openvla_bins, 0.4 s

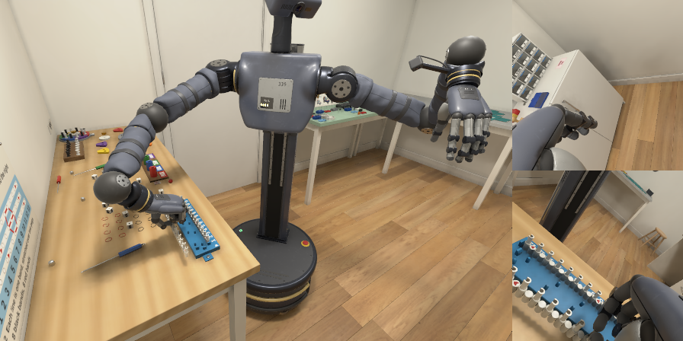R -235 158 721, 6 84 54, 79 -37 50, 0, tips 18 37 106, 19 54 109, 7 44 65, -10 43 57, -22 41 52. L 442 -58 587, -3 88 46, 25 -44 86, 96, tips 15 12 123, 21 -106 124, 4 -106 125, -13 -107 122, -28 -104 102. Base. Camera 530, 3 -88 -47

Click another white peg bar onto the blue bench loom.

125 143 132 128 128 128 0 128 127 129 128 128 127 128 128 128 128 128 128 128 128 128 128 128 128 128 128 128 255 128 128 128 128 128 128 128 128 128 128 128 128 128 128 128 128 128 128
